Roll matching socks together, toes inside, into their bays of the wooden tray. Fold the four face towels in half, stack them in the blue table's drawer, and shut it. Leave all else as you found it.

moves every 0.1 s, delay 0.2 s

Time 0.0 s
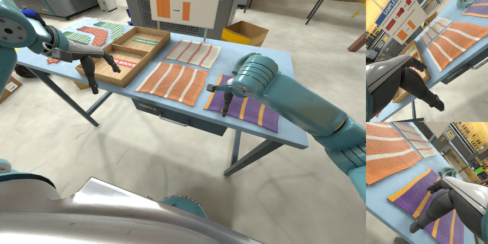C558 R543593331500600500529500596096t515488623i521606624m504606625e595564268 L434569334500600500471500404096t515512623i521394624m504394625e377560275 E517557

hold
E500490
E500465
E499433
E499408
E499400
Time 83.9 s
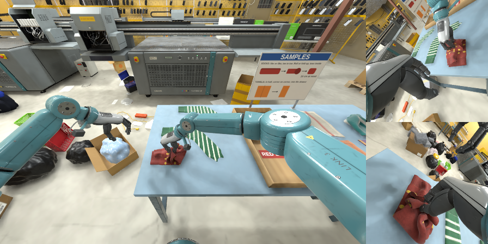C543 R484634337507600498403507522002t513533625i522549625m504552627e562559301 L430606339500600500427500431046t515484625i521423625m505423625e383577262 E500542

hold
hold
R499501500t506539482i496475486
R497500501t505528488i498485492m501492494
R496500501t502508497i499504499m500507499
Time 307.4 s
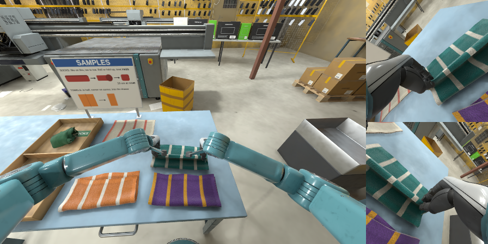C543 R524630329500600492505508600000t515537625i522551626m506550625e589593277 L467630332499600493496493400000t517463624i522449626m507450625e401584276 E500542

R501501503 L500500503
R501501507499500500500 L501501508499501500500
R501502510499501500500 L501502512498501499500
R502503512499501501500 L501503514498502499500
R502505512499501501500 L501505515
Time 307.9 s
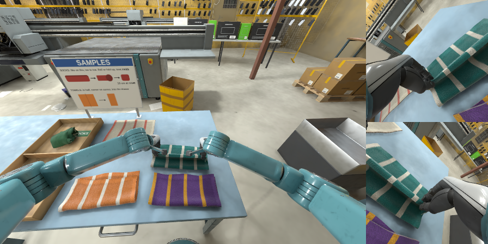C543 R524631330500600492505508600000t515537625i522551626m506550625e588593278 L468631333499600493495493400000t517463624i522449626m507450625e402584277 E500542

R502506512499501500500 L502506515499501500500
R502508513e497497505 L501508514
R501509512 L501508512
R501509510500500500500 L500509510
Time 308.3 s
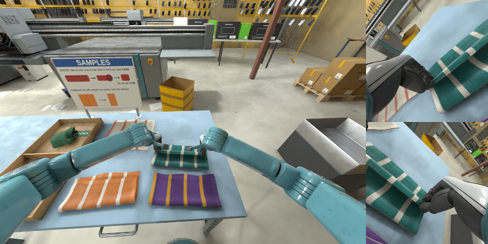C543 R524633335499600490507510599000t515537625i522551626m506550625e587592279 L468633340500600490493490401000t517463624i522449626m507450625e405583279 E500542

R501509508 L500510508500501500500
R501508506 L500509506
R501506504 L500506504
hold
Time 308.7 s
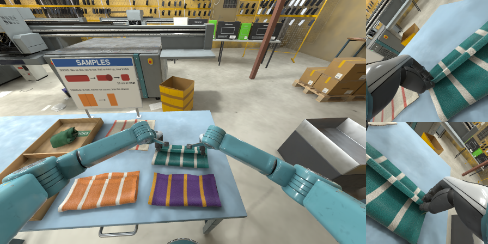C543 R525636340499599490507510599000t515537625i522551626m506550625e585592280 L468637344500599490493490401000t517463624i522449626m507450625e408584280 E500542

L500501500
R500501500
hold
Rt505539480 Lt503465482i496525487
R500500501t503527488i498485493m499496497 L500500501t502476489i497514493m498504496
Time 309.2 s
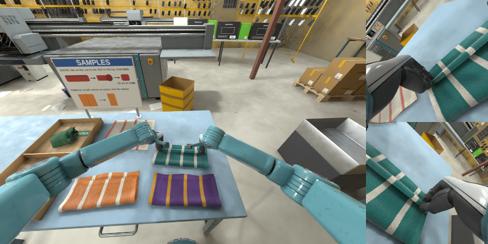C543 R525638341499599490507510599000t515537625i522551626m506550625e585592280 L469638345500599490492490401000t517463624i522449626m507450625e409585281 E500542

R500500502501500500500t500500497i499507499m498513500 L500500503501500501500t499501498i499490500m499487500
R501500503502500500500t500481500i499523500m498522501 L500499504t499518500i500479500m499473501
R501500503t500478499i499523499m499520500 L500499503502500500500t499523501i502479500m499476501
R500500503502500500500t500476500i499522499m499517500 L501499503t499522501i502480498m499482499
R499499503t500488499i500509499 L501500503502500500500t500509500i501491499m499494499
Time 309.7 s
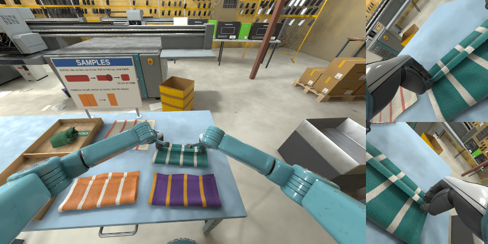C543 R525638342499600491507509599009t515535624i521559626m504560625e585592280 L469638346499600491492491401010t516465623i520440626m505439625e409585281 E500542

R500500503501500500500t500498500i500502500m500505500 L501500503t500502500i500497500m500498500e500497502
R500499504502500500500 L500500502501500500500
R500499503t500503500 L500499503502500500500i500501500m500501500
R500500502501500500500 L500499503t500499500i500501500m500501500
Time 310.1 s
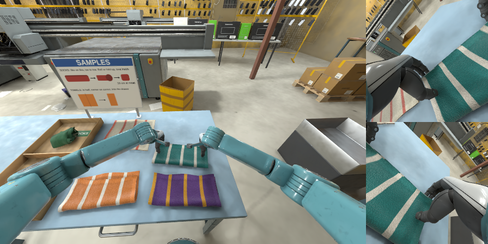C543 R525638343499600493507507600048t515514624i521578625m504577625e585592280 L469638347499600493492493401046t515484624i522422625m504423625e409584281 E500542

R500500503502500500500 L501500503501500499500
R500500503 L500500503502500499500
R500500503501500500500 L500500503
R500499503502500500500 L500499503501500500500
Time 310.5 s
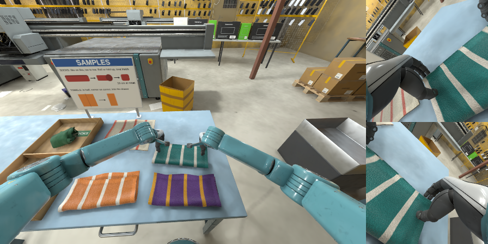C543 R525638344499600496507504600045t515517624i521577625m504577625e585592280 L469638349500600495492495400044t515483624i521423626m504424625e409584281 E500542

R500499503 L501499503501500500500
R501500503501500499500 L500500503502500500500
R501500503501500499500 L500500503502500500500
R500500502502500500500 L500500503
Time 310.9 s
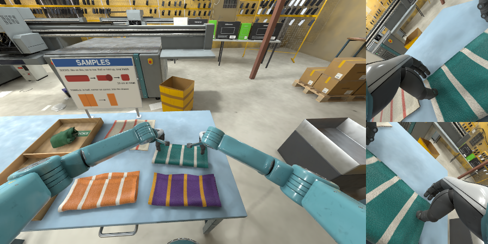C543 R525637346500600498507502600045t515517624i521577625m504577625e584592280 L469637350500600498492498400044t515483624i521423626m504424625e409584281 E500542

L501500502501500500500
R500500501
L500500499
hold
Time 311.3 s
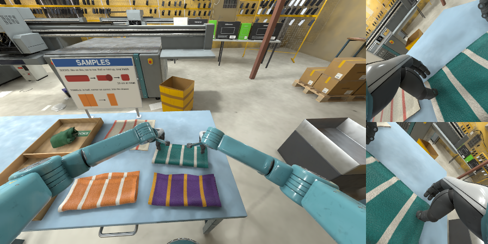C543 R525637347500600500507500600045t515517624i521577625m504577625e584592280 L469637351500600500492500400044t515483624i521423626m504424625e410584281 E500542

R500499500t500502500i500498500m500498500 L500499501t500498500i500502500m500502500
R500494503t500503500m500499500 L500495504t500496500i500504500
R500489506t500512499i500492499m500496499 L499489506t500498500i500502500
R499482505t500502500i500498500m500499500 L499482504t500495500i500504500m500502500
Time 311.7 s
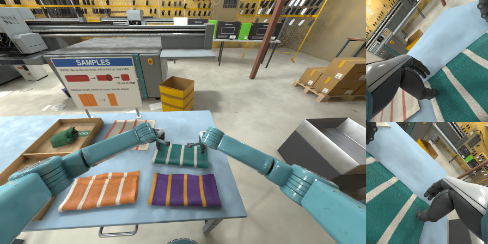C543 R525637347500600500507500600044t515517624i521576625m504577625e584592280 L469637351500600500492500400043t515483624i521424626m504424625e410584281 E500542

R499477501t500509499i500494499m500496500 L500476501500499500500t500501500i500499500m499500500
R500474498t500495501i500503501m500500501 L500474498m500499500
R501474497e505489506 L500474497500499500500m500499500
R501474495499499500500 L500475495500499500500t500501500
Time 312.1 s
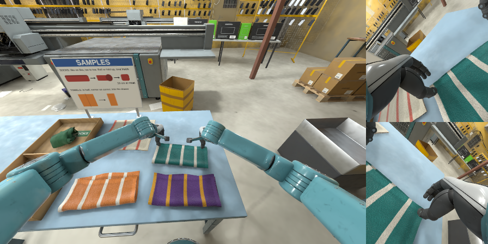C543 R525629348500600500507500600032t515525624i521570625m504573625e584589283 L469629353500600500493500400037t516479624i521427626m504426625e409581283 E500542

R501475493499498500500m500501500 L499475492500498500500
R502479491500498500500 L495479488500498500500
R502482490500498500500 L491482484500498500500e486492497
R502486490500497500500 L488486482499497500500
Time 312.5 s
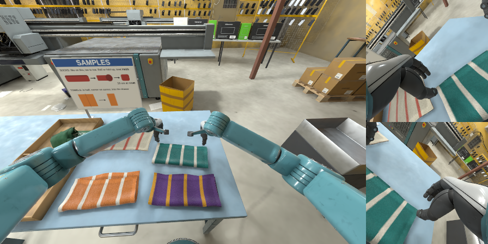C543 R525619346500600500505500600039t515520625i521574626m504574626e586585285 L469619351500600500495500400040t515481624i521425626m504425625e407578284 E500542

R503489490500497500500 L486489481499497500500
R503491490500497500500 L486492481500498500500
R502494490 L488494482500498500500
R502497493499499500500 L490496487
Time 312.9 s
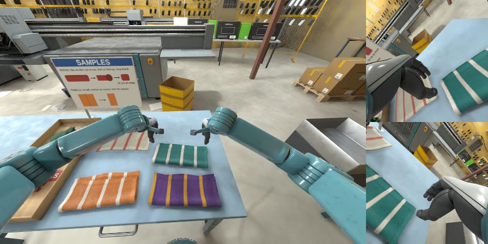C543 R526612342500600500502500600040t515519625i521574626m504574625e589584284 L464612343500600500499500400040t515481624i521425626m504425625e401576281 E500542

R502498496499499500500 L494498492499499500500
R501499498 L497500496
L499500498
hold
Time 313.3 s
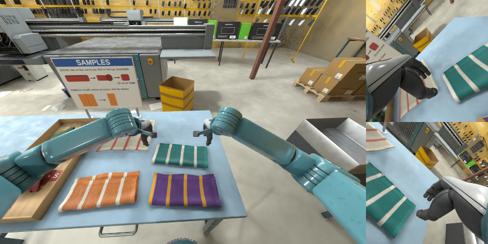C543 R527610339500600500499500600040t515519625i521574626m504574625e591583284 L460610337500600500501500400040t515481624i521425626m504425625e396575278 E500542

hold
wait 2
B500503500
B498510500
B495520500
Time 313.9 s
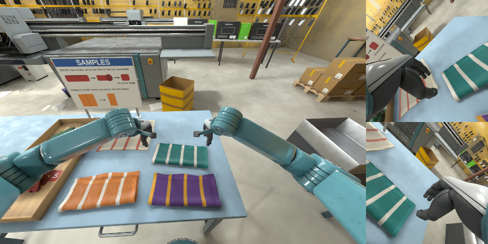C543 R527610339500600499499501600040t515519625i521574626m504574625e591583284 L460610337500600500501500400040t515481624i521425626m504425625e395575278 E500542

B493531501
B491541501
B489549501
B487555501
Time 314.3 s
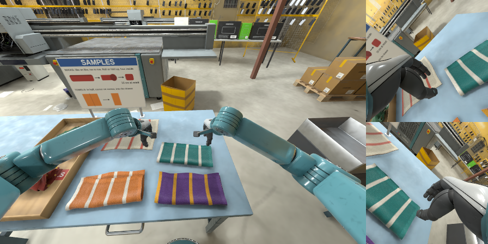C543 R527610339499600499499501600040t515519625i521574626m504574625e591583284 L459610337500600500501500400040t515481624i521425626m504425625e395575278 E500542

B486559501
L499500500 B486561500
B486562500
R500500500 B486561501
